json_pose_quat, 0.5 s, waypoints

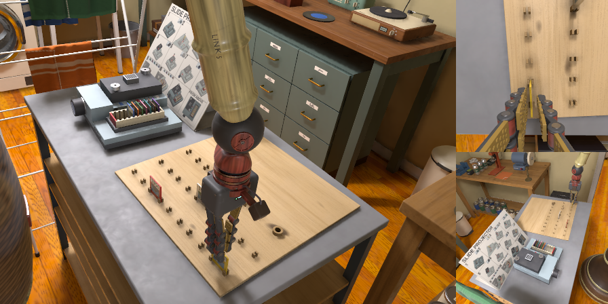R 520 -153 71, 0 1 -100, 99 17 0, 15. Base. Camera 226 -590 671, 44 68 -58, 87 -48 10
{"arm": {"position": [0.520, -0.153, 0.071], "rotation": [0.003, -0.644, -0.765, -0.004], "gripper": 0.015}, "base": [0.000, 0.000, 0.000]}

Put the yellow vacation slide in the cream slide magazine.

{"arm": {"position": [0.518, -0.153, 0.071], "rotation": [0.001, -0.644, -0.765, -0.001], "gripper": 0.000}}
